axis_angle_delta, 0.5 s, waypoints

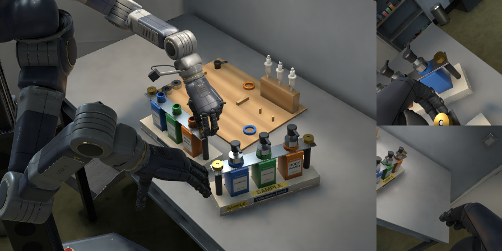R 271 -521 384, 0 0 -100, 98 20 0, 96, tips 15 -12 123, 21 106 124, 4 106 125, -13 107 122, -28 104 102. L 420 -64 142, 0 1 -100, -35 94 1, 19, tips 15 -30 124, 24 -64 125, 5 -64 125, -9 -41 57, -21 -41 52. Base. Camera 212 -1287 1160, 10 77 -63, 98 -19 -7

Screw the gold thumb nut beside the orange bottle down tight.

right position: 0.0 0.0 0.0
left position: 0.0 0.0 0.0; rotation: 0.00 0.01 -1.00 56.8; gripper: 0.5; thumb: 0.0 -0.7 -0.2; index: 0.0 0.4 -0.1; middle: 0.0 0.4 -0.1; ring: -0.1 -0.1 -0.1; little: 0.0 -0.1 -0.1
base: 0.0 0.0 0.0
